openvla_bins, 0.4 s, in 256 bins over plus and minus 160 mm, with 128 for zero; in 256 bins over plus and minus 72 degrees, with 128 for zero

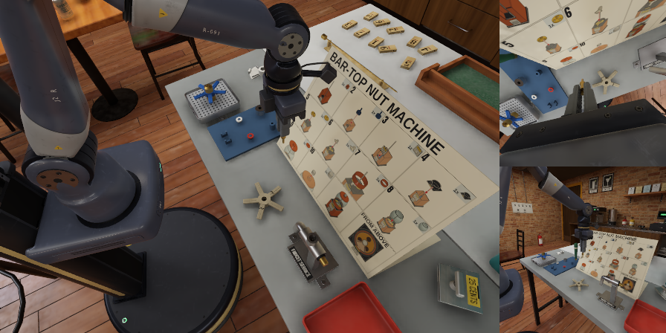R 76 -86 628, 10 57 81, 32 76 -57, 7. Base. Camera 646, -11 -56 -82

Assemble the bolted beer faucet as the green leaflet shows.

140 190 60 127 123 122 0 128 128 128
